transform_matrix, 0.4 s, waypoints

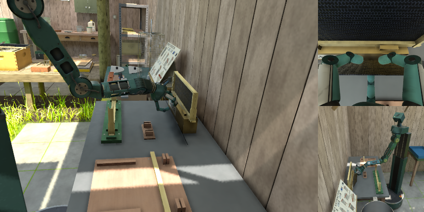R 668 -182 98, 61 -41 -68, -77 -53 -36, 40, tips 0 -29 137, 24 14 136, -25 14 137. Base. Camera -162 -922 554, 65 66 -38, 73 -68 5
matrix: 0.213 -0.766 0.607 0.668 -0.741 -0.531 -0.410 -0.182 0.636 -0.362 -0.681 0.098; gripper: 0.040; thumb: 0.000 -0.029 0.137; index: 0.024 0.014 0.136; middle: -0.025 0.014 0.137
base: 0.000 0.000 0.000

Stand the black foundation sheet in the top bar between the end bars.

matrix: 0.339 -0.844 0.415 0.656 -0.835 -0.473 -0.282 -0.207 0.434 -0.251 -0.865 0.074; thumb: 0.000 -0.028 0.136; index: 0.025 0.014 0.136
